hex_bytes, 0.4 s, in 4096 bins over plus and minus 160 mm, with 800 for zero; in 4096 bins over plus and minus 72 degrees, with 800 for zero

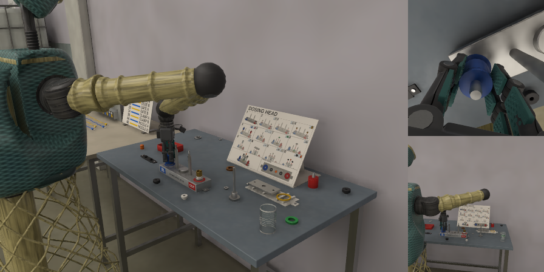R -187 592 1585, 0 100 0, -7 0 -100, 38. Base. Camera 668, -1 30 95, 100 4 0

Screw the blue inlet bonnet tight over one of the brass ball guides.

8018037F67F47FAB7BB5E800800800
